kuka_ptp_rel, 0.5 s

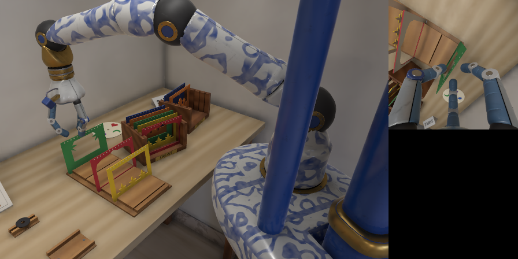R joints -59 55 -17 56 17 78 14, 414 464 922, -10 -5 -99, 86 50 -11, 32, tips 0 -24 147, 22 12 147, -21 12 147. Torso joints 514. Base. Camera -406 488 1386, 78 -36 -51, -40 -91 4

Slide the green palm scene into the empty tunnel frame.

PTP_REL {A1 -0.21, A2 0.39, A3 0.25, A4 1.63, A5 0.05, A6 -2.00, A7 -0.11}
GRIP(12.1)
SET_thumb({thumb_x 0.0, thumb_y 9.9, thumb_z 0.1})
SET_index({index_x -7.0, index_y -3.7, index_z 0.1})
SET_middle({middle_x 8.3, middle_y -4.2, middle_z 0.2})
